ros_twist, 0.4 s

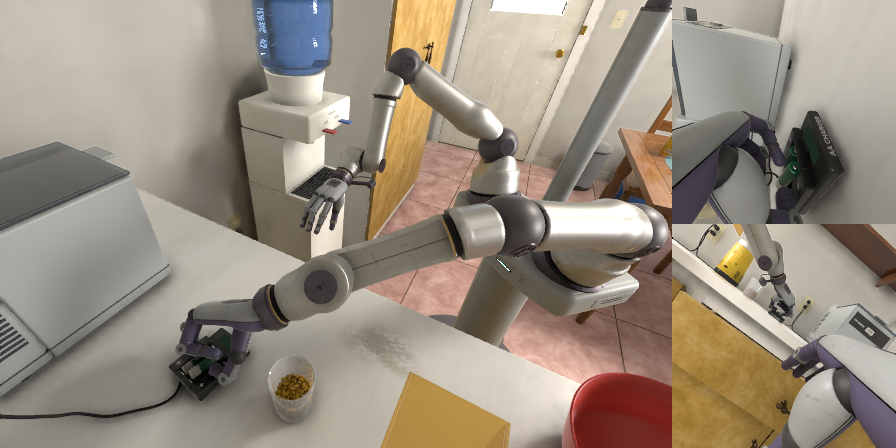R 579 -162 121, 36 38 -85, 59 62 52, 106, tips 17 -12 136, 28 115 137, 6 116 138, -18 116 134. L 874 261 216, 55 42 -72, -73 67 -17, 5, tips 17 -29 114, 25 -69 113, 6 -33 87, -11 -28 78. Camera 747 550 700, -22 -76 -61, -97 25 3

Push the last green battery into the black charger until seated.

right_twist: {linear: {x: 0.000, y: 0.000, z: 0.000}, angular: {x: 0.00, y: 0.00, z: 0.00}}
right_gripper: {position: 0.106}
right_thumb: {thumb_x: 0.000, thumb_y: 0.000, thumb_z: 0.000}
right_index: {index_x: 0.000, index_y: 0.000, index_z: 0.000}
right_middle: {middle_x: 0.000, middle_y: 0.000, middle_z: 0.000}
right_ring: {ring_x: 0.000, ring_y: 0.000, ring_z: 0.000}
left_twist: {linear: {x: 0.027, y: 0.032, z: 0.045}, angular: {x: 0.04, y: -0.13, z: 0.05}}
left_gripper: {position: 0.003}
left_thumb: {thumb_x: 0.000, thumb_y: -0.011, thumb_z: -0.003}
left_index: {index_x: 0.001, index_y: 0.000, index_z: -0.001}
left_middle: {middle_x: 0.000, middle_y: -0.006, middle_z: 0.021}
left_ring: {ring_x: 0.000, ring_y: -0.002, ring_z: 0.019}
